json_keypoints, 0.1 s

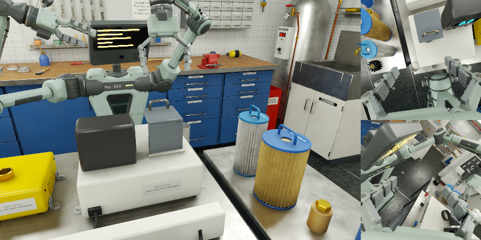R 335 -96 357, -18 89 -41, 87 34 35, 116. L 557 117 282, 29 1 -96, -1 -100 -1, 116. Camera 1268 -69 450, -87 28 -40, 30 95 1
{"right": {"points": [357.0, -203.5, 407.1, 275.7, -119.9, 333.4, 394.0, -73.1, 381.4]}, "left": {"points": [522.4, 116.2, 396.7, 556.4, 49.2, 280.9, 557.4, 185.2, 282.5]}}

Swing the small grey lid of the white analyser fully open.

{"right": {"points": [357.3, -203.5, 407.0, 275.9, -119.8, 333.4, 394.3, -73.1, 381.4]}, "left": {"points": [547.4, 86.8, 375.1, 591.7, 19.1, 263.4, 592.5, 155.1, 264.1]}}
